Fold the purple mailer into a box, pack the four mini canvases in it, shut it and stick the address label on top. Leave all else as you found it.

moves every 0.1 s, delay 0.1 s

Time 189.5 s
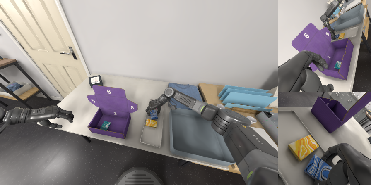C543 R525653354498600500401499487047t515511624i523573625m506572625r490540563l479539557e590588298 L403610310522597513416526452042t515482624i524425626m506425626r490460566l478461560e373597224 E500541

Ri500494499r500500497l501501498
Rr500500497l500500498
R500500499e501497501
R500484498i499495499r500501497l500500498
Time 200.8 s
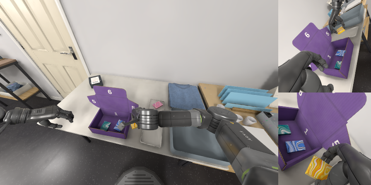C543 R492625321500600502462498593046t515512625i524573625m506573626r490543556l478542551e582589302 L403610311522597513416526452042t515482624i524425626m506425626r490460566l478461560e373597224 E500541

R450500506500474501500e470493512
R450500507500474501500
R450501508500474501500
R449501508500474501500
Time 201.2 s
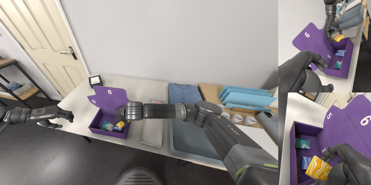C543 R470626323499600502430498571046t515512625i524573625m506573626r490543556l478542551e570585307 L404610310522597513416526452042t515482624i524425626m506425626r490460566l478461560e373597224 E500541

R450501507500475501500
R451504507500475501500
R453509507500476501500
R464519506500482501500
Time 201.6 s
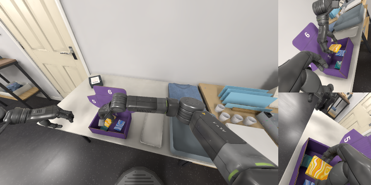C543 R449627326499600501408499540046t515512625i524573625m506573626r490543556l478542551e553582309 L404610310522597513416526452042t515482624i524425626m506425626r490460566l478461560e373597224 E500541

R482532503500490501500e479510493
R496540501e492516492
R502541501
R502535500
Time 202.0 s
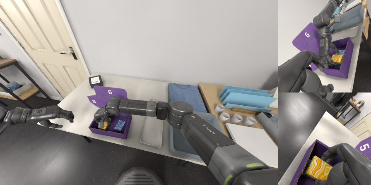C543 R441641327498600500404498528046t515512625i524573625m506573626r490543556l478542551e543586307 L404611310522597513416526452042t515482624i524425626m506425626r490460566l478461560e374597224 E500541

R501524500
R501513500
R501505499
hold
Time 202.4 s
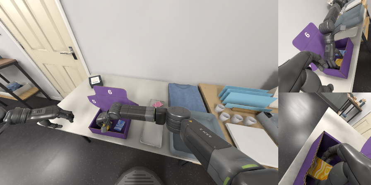C543 R441650327498600500404498528046t515512625i524573625m506573625r490543556l478542551e542591304 L404610310522597513416526452042t515482624i524425626m506425626r490460566l478461560e373597224 E500541

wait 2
R501500500500500500500t501508499i499497499m500497499
Rt501500500i500500501m500499500
Rt500499500i500501500m500501500
Rt500499500i500502500m500502500
Rt500498500i500503500m500503500
Rt500498500i500503500m500503500
Rt500493500i500513500m500513500r500498503l500499503
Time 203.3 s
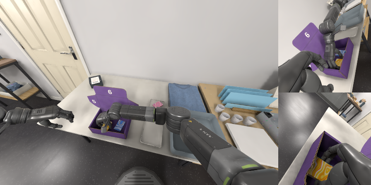C543 R441650327498600501404498528051t515510624i524575626m506575625r490543556l478542551e541591304 L404610310522597513416526452042t515482624i524425626m506425626r490460566l478461560e373597224 E500541

Rt500495500i500515499m500515499r500497504
R501500500t500498500m500515499r500498506l501498506
Rt500502500i500502500m500504500l500499503
Rm500498500l500500503
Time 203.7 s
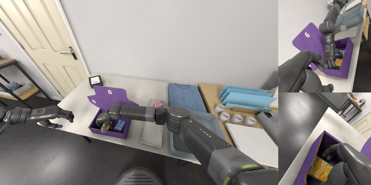C543 R441650327498600501404498528070t515504624i524589625m506590625r490540560l478540554e542592304 L404610310522597513416526452042t515482624i524425626m506425626r490460566l478461560e373597224 E500541

Ri500497501m500496501r500500502l500500502
R501492500i500498500r500499503
R501481500r500500502
R501466500m500499500r500500502l500500501
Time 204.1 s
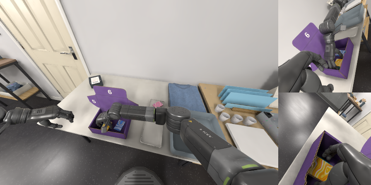C543 R441649327498600501404498528066t515507624i524587626m506588625r490540564l478540558e542591305 L404610310522597513416526452042t515482624i524425626m506425626r490460566l478461560e373597224 E500541

R501450499
R512449497500502500500e514474512
R531462494500504500500
R548479491500506500500l501499501
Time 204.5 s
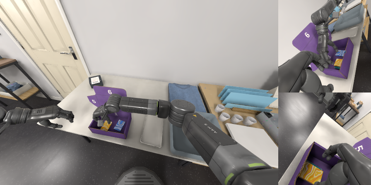C543 R443632327498600501404498529065t515507624i524586625m506587625r490540566l478540559e545583309 L404611310523597513416526452042t515482624i524425626m506425626r490460566l478461560e374597224 E500541

R557490489500507500500
R560496488499508500500
R561499488499509500500e556501490
R560500488499508500500
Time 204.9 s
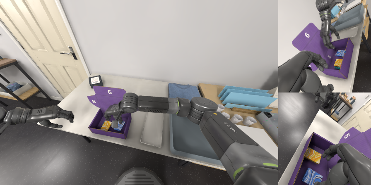C543 R465626323497600502408497538065t515507624i524586625m506587625r490540566l479539560e567582309 L404611310522597513416526452042t515482624i524425626m506425626r490460566l478461560e373597224 E500541

R559499488499508499500
R559499488500508499500
R560500488500508499500
R560500494499508500500
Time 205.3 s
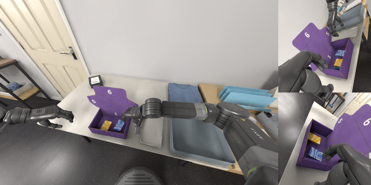C543 R490625317498600502413497550065t515507624i524586625m506587625r490540566l479539560e592582300 L403610310523597513416526452042t515482624i524425626m506425626r490460566l478461560e373597224 E500541

R559501504499509500500e548487466
R552503518499510500500e537486471
R542505534500510499500e523489481
R533507547500509499500
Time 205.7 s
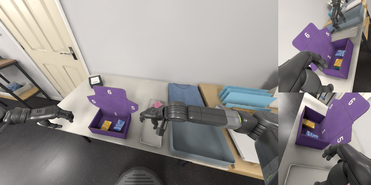C543 R514625319498600502421497561065t515507624i524586625m506587625r490540566l479539560e612577287 L403610311522597513416526452042t515482624i524425626m506425626r490460566l478461560e373597224 E500541

R524507554500508500500
R520507557500508500500
R520507558500509500500
R520507557500509500500
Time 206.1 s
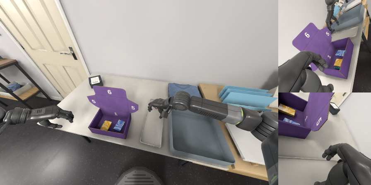C543 R526629341498600501429498571065t515507624i524586625m506587625r490540566l479539560e613576286 L403610310522597513416526452042t515482624i524425626m506425626r490460566l478461560e373597224 E500541

R519507556501508500500e484499516
R519507556501508500500
R520507557501508500500
R515505544501506500500
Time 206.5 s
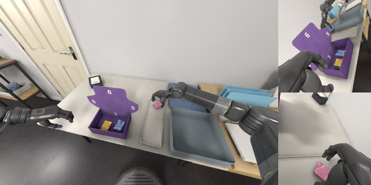C543 R534632365498600501439498579065t515507624i524586625m506587625r490540566l479539560e606576292 L403610310522597513416526452042t515482624i524425626m506425626r490460566l478461560e373597224 E500541

R507502520501503500500
R502500504
hold
hold
